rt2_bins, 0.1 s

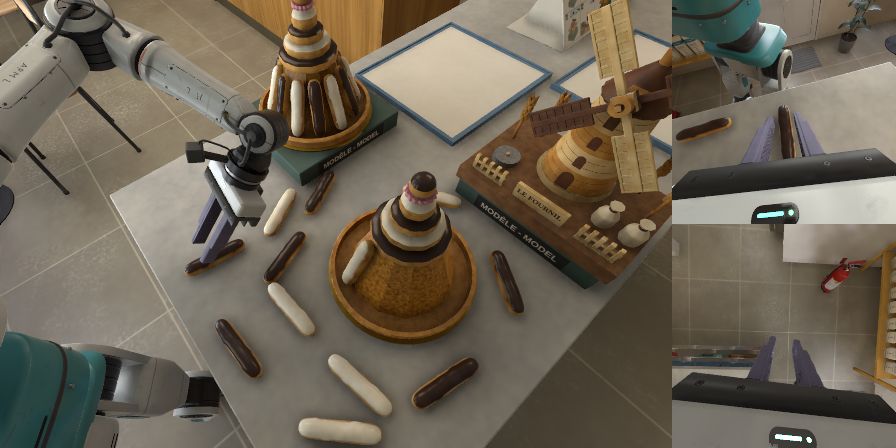R 503 -364 314, 13 -22 -97, -87 -50 0, 32. L 259 315 56, -59 -32 -74, -48 88 0, 37. Base. Camera 514 -5 608, -1 54 -84, 100 -5 -5

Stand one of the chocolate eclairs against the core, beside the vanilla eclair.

0 128 128 128 128 128 128 192 126 127 121 128 128 130 181 128 128 128
